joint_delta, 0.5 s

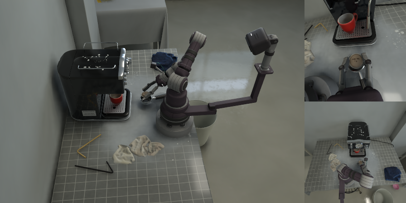R joints 41 48 26 137 -26 21 67, 146 117 73, -12 76 -64, 99 15 0, 36. Camera -843 165 1001, 70 -5 -71, -8 -100 0

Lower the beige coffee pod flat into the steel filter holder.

R493520489501510491475492
